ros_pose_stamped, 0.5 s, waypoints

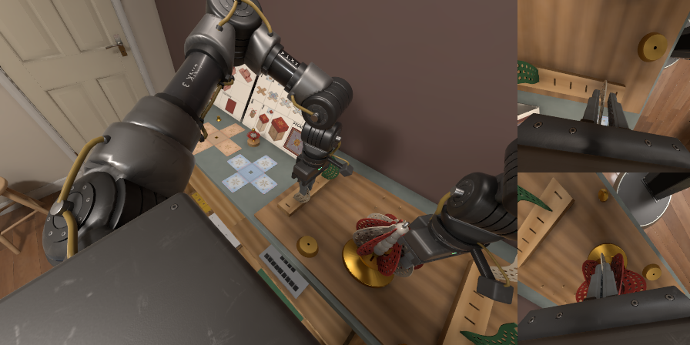R 440 -51 162, 0 0 -100, -85 53 0, 1. L 479 236 116, 0 0 -100, -100 4 0, 16. Base. Camera 106 58 594, 48 50 -72, 72 -69 0
right_pose: {position: {x: 0.4402, y: -0.0512, z: 0.1625}, orientation: {x: -0.483, y: 0.876, z: 0.001, w: 0.001}}
right_gripper: {position: 0.0011}
left_pose: {position: {x: 0.4792, y: 0.2362, z: 0.1156}, orientation: {x: 0.694, y: -0.720, z: 0.001, w: 0.000}}
left_gripper: {position: 0.0161}
base: {forward: 0.0000, left: 0.0000, turn_left: 0.000}

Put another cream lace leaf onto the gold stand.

right_pose: {position: {x: 0.4399, y: -0.0518, z: 0.1606}, orientation: {x: -0.483, y: 0.876, z: 0.000, w: 0.000}}
right_gripper: {position: 0.0161}
left_pose: {position: {x: 0.4788, y: 0.2356, z: 0.1155}, orientation: {x: 0.694, y: -0.720, z: 0.001, w: 0.000}}
left_gripper: {position: 0.0012}
